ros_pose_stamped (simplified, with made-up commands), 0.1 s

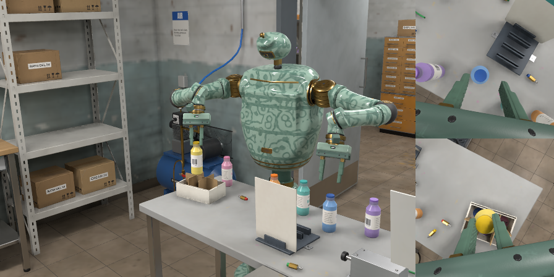R 555 -95 247, 33 20 -92, 53 -85 1, 27. L 512 470 192, 37 6 -93, 16 -99 0, 52. Base. Camera 1972 1072 765, -76 -59 -26, -61 79 -3
right_pose: {position: {x: 0.5551, y: -0.0952, z: 0.2470}, orientation: {x: -0.942, y: -0.273, z: -0.189, w: 0.050}}
right_gripper: {position: 0.0267}
left_pose: {position: {x: 0.5125, y: 0.4700, z: 0.1924}, orientation: {x: -0.978, y: -0.077, z: -0.191, w: 0.014}}
left_gripper: {position: 0.0518}
base: {forward: 0.0000, left: 0.0000, turn_left: 0.000}

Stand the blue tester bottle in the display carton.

right_pose: {position: {x: 0.5551, y: -0.1037, z: 0.2393}, orientation: {x: -0.944, y: -0.268, z: -0.189, w: 0.048}}
right_gripper: {position: 0.0208}
left_pose: {position: {x: 0.5139, y: 0.4760, z: 0.1829}, orientation: {x: -0.978, y: -0.085, z: -0.188, w: 0.018}}
base: {forward: -0.0001, left: -0.0002, turn_left: 0.000}
